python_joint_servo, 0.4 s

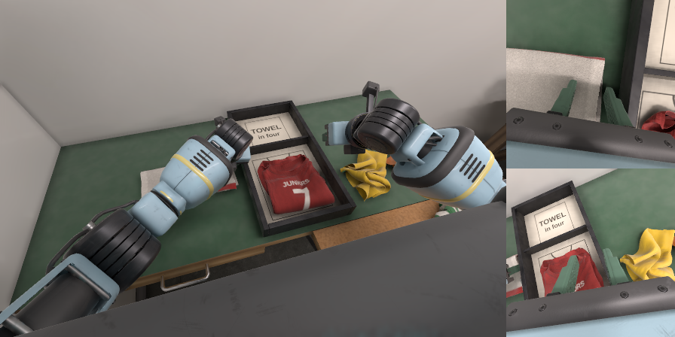R joints 37 51 -24 127 28 -87 51, 491 -335 979, 65 -11 -75, -18 -98 -1, 40. L joints 69 -14 -58 46 15 -77 46, 596 -57 831, 41 8 -91, -8 -99 -12, 45. Torso joints 482. Base. Head -15 52. Camera 131 -19 1397, 59 -16 -79, -26 -97 0
right.servo_j([0.647, 0.890, -0.416, 2.215, 0.484, -1.521, 0.887])
right.gripper.move(0.040)
left.servo_j([1.207, -0.241, -1.019, 0.800, 0.269, -1.348, 0.805])
left.gripper.move(0.045)
torso.move(0.482)
base.move(0.000, 0.000, 0.000)
head.move(-0.263, 0.909)

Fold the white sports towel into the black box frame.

left.servo_j([1.204, -0.247, -1.020, 0.780, 0.266, -1.332, 0.805])
